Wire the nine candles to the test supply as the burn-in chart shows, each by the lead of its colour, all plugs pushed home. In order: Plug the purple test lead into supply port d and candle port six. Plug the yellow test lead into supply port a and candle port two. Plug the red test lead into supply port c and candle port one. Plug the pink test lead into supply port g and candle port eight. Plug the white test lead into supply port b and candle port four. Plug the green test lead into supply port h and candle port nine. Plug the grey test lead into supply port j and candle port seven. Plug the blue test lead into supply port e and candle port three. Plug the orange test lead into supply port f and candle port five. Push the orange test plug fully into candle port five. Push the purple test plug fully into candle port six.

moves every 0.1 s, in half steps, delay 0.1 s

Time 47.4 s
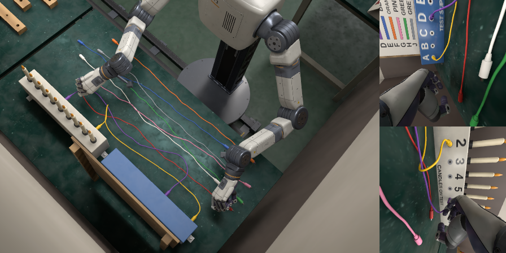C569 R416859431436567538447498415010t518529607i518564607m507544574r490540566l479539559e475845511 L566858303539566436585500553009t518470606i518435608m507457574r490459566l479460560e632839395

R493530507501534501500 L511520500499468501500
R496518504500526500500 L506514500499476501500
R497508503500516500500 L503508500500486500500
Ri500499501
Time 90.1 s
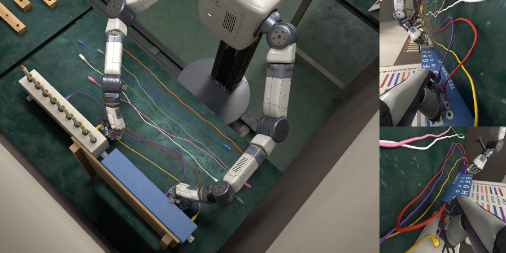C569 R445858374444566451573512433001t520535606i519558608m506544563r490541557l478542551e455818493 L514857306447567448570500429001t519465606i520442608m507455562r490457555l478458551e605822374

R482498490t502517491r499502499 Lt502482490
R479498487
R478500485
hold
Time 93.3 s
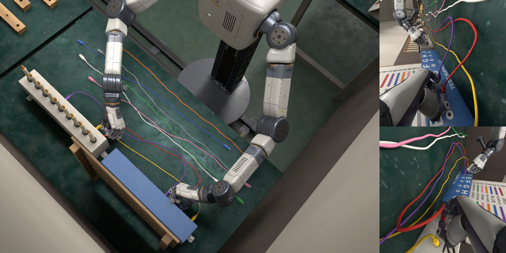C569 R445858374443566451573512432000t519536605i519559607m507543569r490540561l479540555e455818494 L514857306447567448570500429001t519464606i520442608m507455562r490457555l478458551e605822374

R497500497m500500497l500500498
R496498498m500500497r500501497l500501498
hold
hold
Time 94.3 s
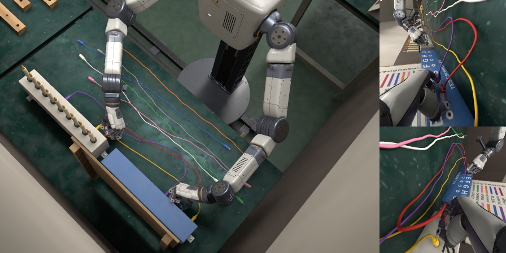C569 R445858374444567451573512433001t519536605i518559607m507544563r490542556l478542551e455818494 L514857306447567448570500429001t519464606i520442608m507455562r490457555l478458551e605822374

R481500488
R479502487
R479500487
hold
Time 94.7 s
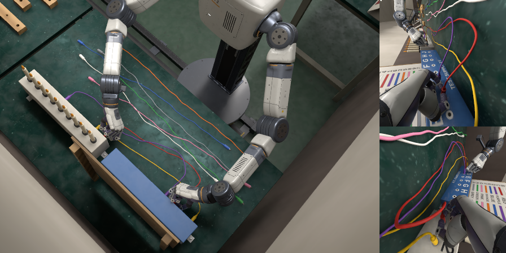C569 R444858373444566450573512433001t521536605i518559607m507544563r490542556l478542551e456818492 L514857306447567448570500429001t519464606i520442608m507455562r490457555l478458551e605822374

R485502492
hold
R487502495500502500500
hold
hold
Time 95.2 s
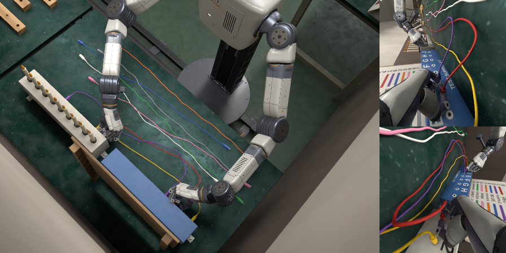C569 R443858372444566451573512433000t521536605i518559607m507544563r490542556l478542551e456817491 L514857306447567448570500428001t519464606i520442608m507455562r490457555l478458551e605822374

hold
hold
R499502501
R504502504t499514492i503485492m500501500r500501499
R508502509
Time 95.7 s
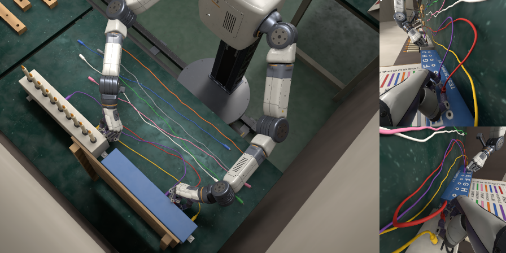C569 R443858372443566451573512432000t520536606i518559607m507544563r490542556l478542551e456818492 L514857306447567448570500428001t519464606i520442608m507455562r490457555l478458551e605822374

R512502510
R514496512i503485490
R514490512
R507486507t502513492
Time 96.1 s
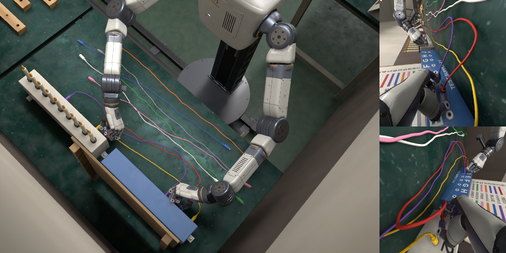C569 R444857374443566451573512432001t519537606i519559609m507545563r490543556l478542551e455818494 L514857306447567448570500428001t519465606i520442608m507455562r490457555l478458551e606822374

R504490504
hold
hold
hold
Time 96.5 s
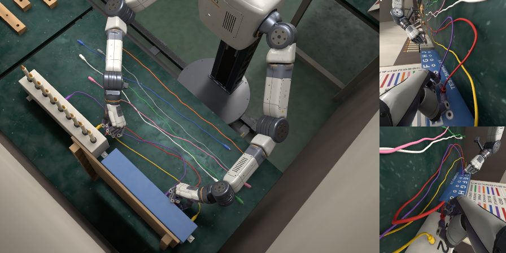C569 R446855375443566451573512432001t519536606i520559608m507545563r490543556l478542550e455818495 L514857306447567448570500428001t519464606i520442608m507455562r490457555l478458551e605822374

hold
hold
R504500504
R511500512500502500500
R519502526497512497500
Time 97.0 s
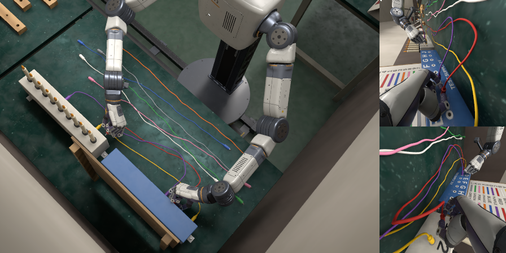C569 R447855377443566451572512432001t519536606i520559608m507545563r490543556l478542550e454818496 L514857306447567448570500428001t519464606i520442608m507455562r490457555l478458551e605822374

R523502539493524496500
R522506559492532494500
R518510574492534494500
R507516587492534494500
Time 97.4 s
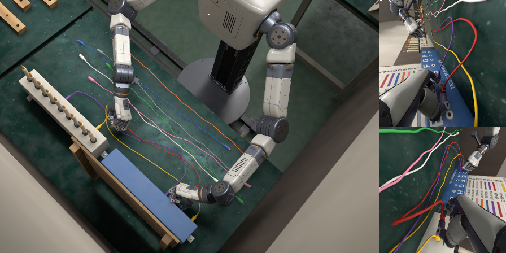C569 R451856388437566459558506419001t519536606i520559608m507545563r490543556l478542550e457827507 L514857306447567448570500428001t519464606i520442608m507455562r490457555l478458551e605822374

R500522588492532494500
R498534579492534494500
R501544562493532496500
R500548538496520496500t502513493
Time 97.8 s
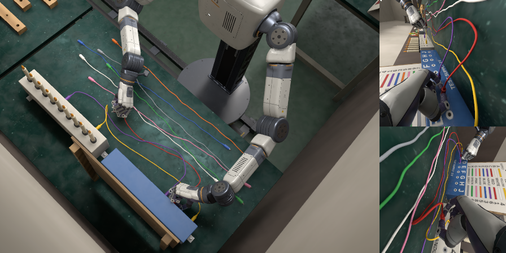C569 R451860403432567469541499409001t519536606i520559608m507545563r490543556l478542550e461834519 L514857306447567448570500428001t519465606i520442608m507455562r490457555l478458551e605822374

R500544517499508499500
R496532504
R500520500t501510495i501489493
R500508497t500503499i500496498
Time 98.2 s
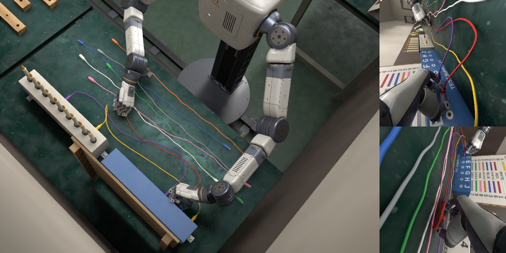C569 R451868407431567472535497406001t520536606i520558608m507545563r490543556l478542550e467839524 L514857306447567448570500428001t519464606i520442608m507455562r490457555l478458551e605822374

Rt500499500i500501500
R499502499t500496501i500503500
Rt500495501i500505500
hold
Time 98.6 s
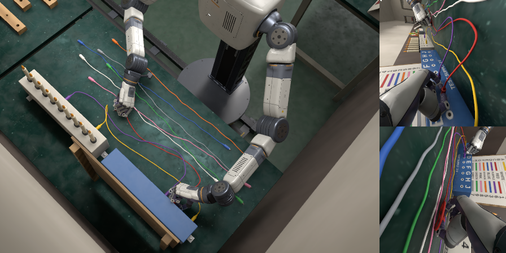C569 R451868407431567472535497406004t520534606i520561608m507545563r490543556l478542550e467839524 L514857306447567448570500428001t519464606i520442608m507455562r490457555l478458551e605822374

Rt500497501
Rt500497500
hold
R499494499
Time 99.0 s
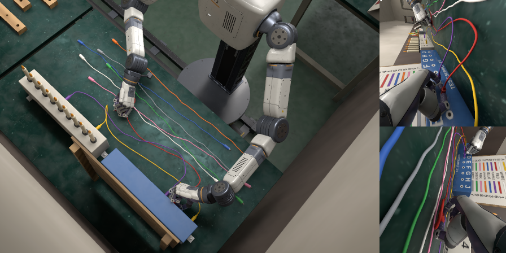C569 R451868407431567472535497406010t519530606i519564608m507545563r490543556l478542550e467839524 L514857306447567448570500428001t519464606i520442608m507455562r490457555l478458551e605822374

R499484499t501499499
R499476499t500501500m500499503r500499502l500499501
R499476499t499501500i499500500m500499506r500496503l501498505
R499480499t498500501r500499505l501499504
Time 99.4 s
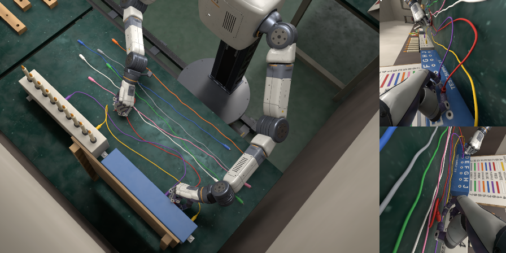C569 R451865407431567472535497407010t520530606i519564608m507545564r490542557l478541551e466838524 L514857306447567448570500428001t519464606i520442608m507455562r490457555l478458551e605822374

R499486499t498500500m500500506r500499504l501498504
R499494499i499500500m500500505r500501505l500499504
Rm500499505l500499504
Rr500501503
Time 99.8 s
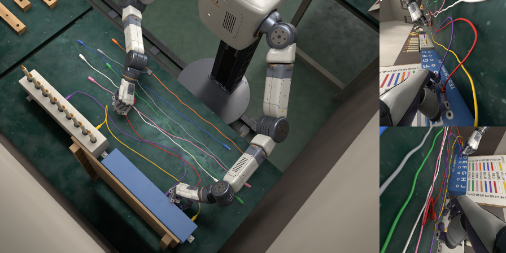C569 R451862407431567472535497406009t518530606i518564608m507544572r490541563l478539557e465837523 L514857306447567448570500428001t519464606i520442608m507455562r490457555l478458551e605822374

Rr500500502
Rl501500501
Rr500499501
Rr500499501
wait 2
R506502497
R510500496
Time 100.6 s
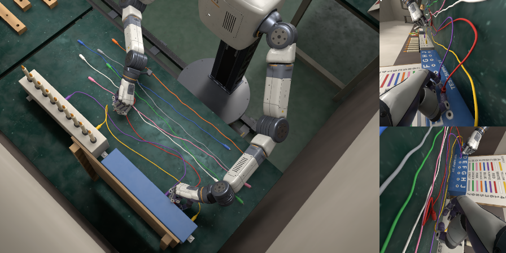C569 R451862407431567472535497406008t518530606i518564608m507543574r490540566l479539560e465837523 L514857306447567448570500428001t519464606i520442608m507455562r490457555l478458551e605822374

R513500496
R510502496
hold
R503502497
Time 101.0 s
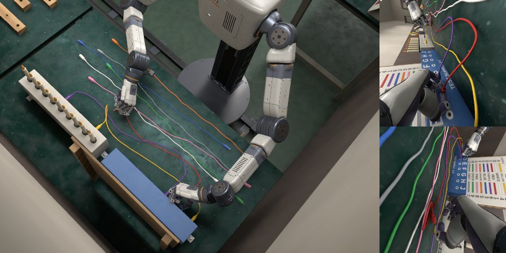C569 R453862406431567472535497407008t518530606i518564608m507543574r490540566l479539560e466838522 L514857306447567448570500428001t519464606i520442608m507455562r490457555l478458551e605822374

hold
hold
hold
R499510499t500502500i500498499
R497518497t500504499i501496498m500500498r500500498l500501498
